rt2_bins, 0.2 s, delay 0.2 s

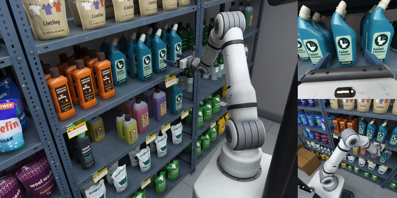R 600 -410 451, 99 -14 0, -14 -99 -1, 110. Base. Camera -80 721 921, 54 -69 -49, -81 -58 -6

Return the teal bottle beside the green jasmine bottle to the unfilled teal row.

0 124 116 91 128 128 128 0 128 128 128
